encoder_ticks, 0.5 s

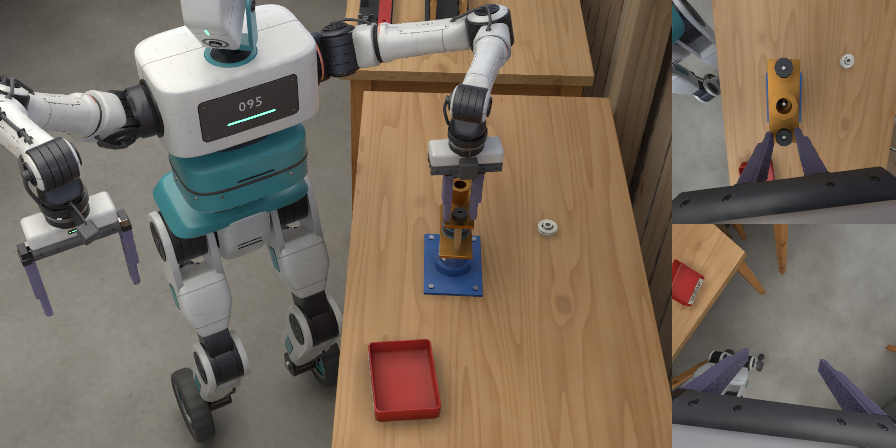R joints -31 138 40 66 127 -104 10, 472 -407 1193, 0 0 -100, 0 -100 0, 128. L joints 114 54 -100 99 -75 97 -159, 457 287 1031, 0 0 -100, 39 92 0, 39. Torso joints 347. Camera 1532 -491 2301, -64 31 -70, 45 89 -2
1696,3614,2508,2799,3495,864,2159,128,3342,2667,911,3175,1195,3153,242,39,347

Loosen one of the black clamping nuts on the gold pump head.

1696,3614,2508,2799,3495,864,2159,128,3342,2667,912,3175,1195,3153,242,0,347
